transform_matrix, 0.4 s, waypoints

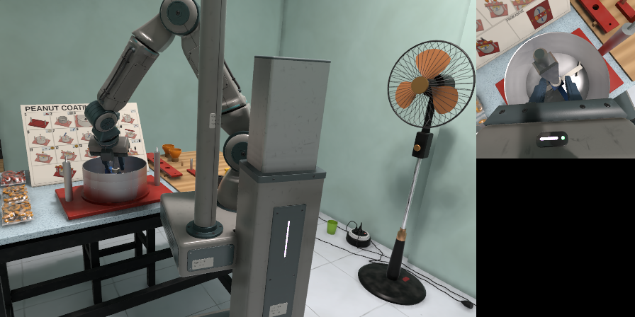R 347 340 114, 53 -15 -84, -26 -96 0, 37. Base. Camera -785 360 489, 89 -36 -29, -35 -93 7
matrix: 0.807 -0.264 0.528 0.347 -0.221 -0.964 -0.145 0.340 0.547 0.001 -0.837 0.114; gripper: 0.037
base: 0.000 0.000 0.000

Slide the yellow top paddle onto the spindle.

matrix: 0.807 -0.264 0.529 0.321 -0.221 -0.965 -0.144 0.346 0.548 0.000 -0.836 0.263
